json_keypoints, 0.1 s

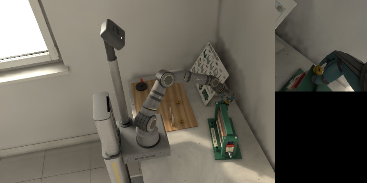R 597 154 938, 0 0 -100, 99 -17 0, 23, tips 13 15 105, 12 64 105, 6 36 62. Base. Camera 13 -1085 2283, 2 74 -67, 98 -13 -12
{"arm": {"points": [597.6, 154.6, 1057.6, 575.8, 158.0, 937.7, 618.1, 150.8, 937.5], "thumb": [12.6, 14.6, 104.6], "index": [12.3, 63.7, 105.2], "middle": [5.6, 36.4, 61.9]}, "base": [0.0, 0.0, 0.000]}

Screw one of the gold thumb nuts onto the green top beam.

{"arm": {"points": [597.4, 154.6, 1057.2, 578.1, 157.7, 937.3, 615.5, 150.9, 937.1], "thumb": [12.6, 19.6, 104.6], "index": [12.3, 58.7, 105.2], "middle": [5.6, 36.8, 61.7]}}
